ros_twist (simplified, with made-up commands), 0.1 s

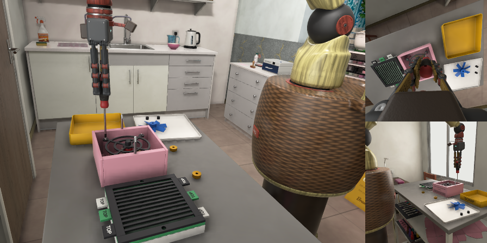R 708 129 238, 0 1 -100, 9 -100 -1, 29. Camera 510 848 434, -4 -93 -37, -100 2 7

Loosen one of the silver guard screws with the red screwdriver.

twist: {linear: {x: 0.000, y: 0.000, z: 0.000}, angular: {x: 0.01, y: 0.00, z: 2.24}}
gripper: {position: 0.021}
